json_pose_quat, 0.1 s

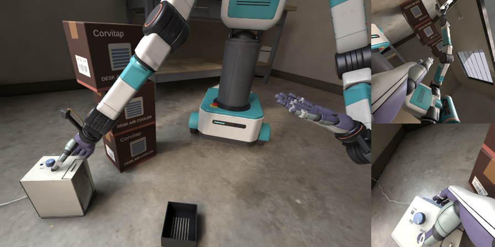R 584 -527 157, 69 -38 -61, -71 -52 -48, 88, tips 16 -5 122, 21 98 121, 4 99 123, -13 100 119, -28 98 100. L 420 187 456, 4 -35 93, 33 89 32, 27, tips 56 -104 74, 27 -141 92, 5 -150 97, -17 -142 92, -40 -121 80. Camera 919 -44 575, -85 -19 -49, -24 97 5
{"right": {"position": [0.584, -0.527, 0.157], "rotation": [0.031, -0.754, 0.489, -0.438], "gripper": 0.088, "thumb": [0.016, -0.005, 0.122], "index": [0.021, 0.098, 0.121], "middle": [0.004, 0.099, 0.123], "ring": [-0.013, 0.100, 0.119], "little": [-0.028, 0.098, 0.100]}, "left": {"position": [0.420, 0.187, 0.456], "rotation": [0.970, 0.173, 0.052, -0.163], "gripper": 0.027, "thumb": [0.056, -0.104, 0.074], "index": [0.027, -0.141, 0.092], "middle": [0.005, -0.150, 0.097], "ring": [-0.017, -0.142, 0.092], "little": [-0.040, -0.121, 0.080]}}

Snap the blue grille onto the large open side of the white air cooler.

{"right": {"position": [0.583, -0.528, 0.153], "rotation": [0.035, -0.751, 0.489, -0.442], "thumb": [0.015, -0.004, 0.122], "index": [0.021, 0.099, 0.121], "ring": [-0.012, 0.100, 0.120], "little": [-0.028, 0.098, 0.101]}, "left": {"thumb": [0.055, -0.104, 0.074], "middle": [0.005, -0.149, 0.098], "little": [-0.040, -0.120, 0.080]}}
